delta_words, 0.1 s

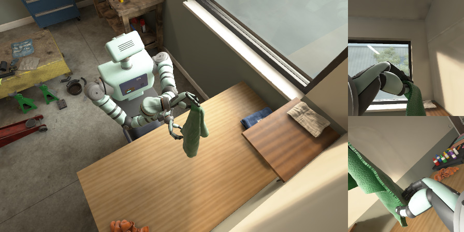R 78 1022 439, 90 3 -44, -44 0 -90, 26, tips 13 19 104, 18 57 105, 3 57 105. L 114 660 414, 90 36 -24, -43 64 -63, 0, tips 13 -32 105, 19 -43 106, 4 -43 106. Base. Camera 1342, 2 88 48, 100 -3 0

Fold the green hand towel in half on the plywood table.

R right 0 close 8t500504500i500495500m500495500 L right 0 tipaway 0t502476489i497515493m500508495 B500500500
